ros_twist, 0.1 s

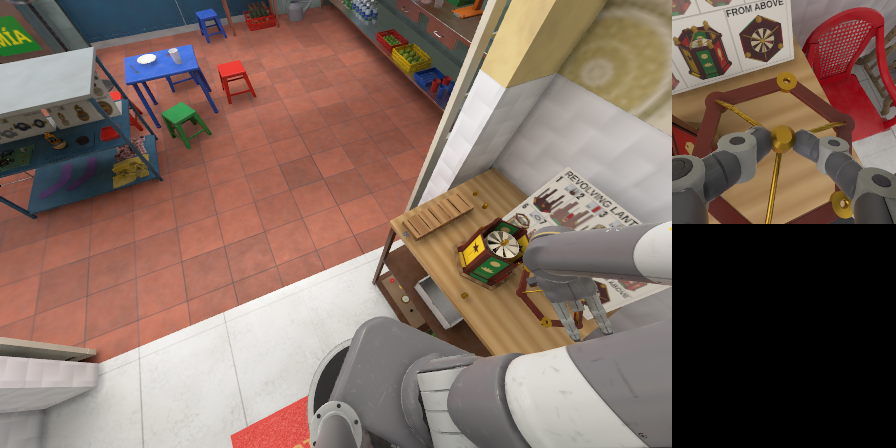R 448 -265 257, 25 -58 -77, -88 -46 7, 14, tips 0 -21 176, 30 105 172, 0 16 178, -30 107 171. Base. Camera 23 184 924, 47 22 -86, 41 -91 -1

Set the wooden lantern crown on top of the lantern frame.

twist: {linear: {x: 0.133, y: 0.100, z: 0.132}, angular: {x: 0.02, y: 0.00, z: 0.57}}
gripper: {position: 0.000}
thumb: {thumb_x: 0.000, thumb_y: 0.000, thumb_z: 0.000}
index: {index_x: 0.000, index_y: 0.000, index_z: 0.000}
middle: {middle_x: 0.000, middle_y: 0.000, middle_z: 0.000}
ring: {ring_x: 0.000, ring_y: 0.000, ring_z: 0.000}
cmd_vel: {linear: {x: 0.000, y: 0.000}, angular: {z: 0.00}}
